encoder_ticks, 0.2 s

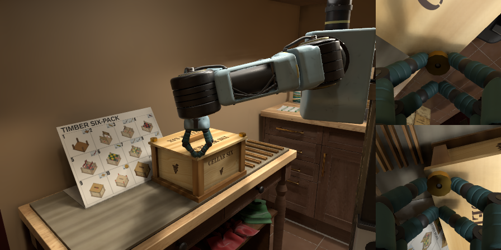R joints 73 26 -74 66 -105 87 64, 591 -156 197, 4 8 -100, -89 45 0, 20, tips 18 -17 131, 19 19 131, -19 6 127, -19 -6 127. L joints 77 45 -88 112 -101 91 -88, 418 156 196, -4 7 -100, -91 -42 1, 19, tips 19 17 131, 19 -18 130, -19 -6 127, -19 6 127. Torso joints 861. Base. Camera 16 906 533, 48 -83 -27, -87 -49 -3
2876,2348,1211,2794,849,3034,2772,20,18,-17,131,19,19,131,-19,6,127,-19,-6,127,2919,2559,1049,3322,897,3086,1044,19,19,17,131,19,-18,130,-19,-6,127,-19,6,127,861,0,0,2048

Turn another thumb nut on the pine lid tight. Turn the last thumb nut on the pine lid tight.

2877,2347,1208,2798,846,3035,2766,21,18,-19,131,19,21,131,-19,9,127,-19,-8,127,2916,2571,1050,3334,894,3088,1089,20,19,18,131,19,-20,130,-19,-8,127,-19,8,127,861,0,0,2048
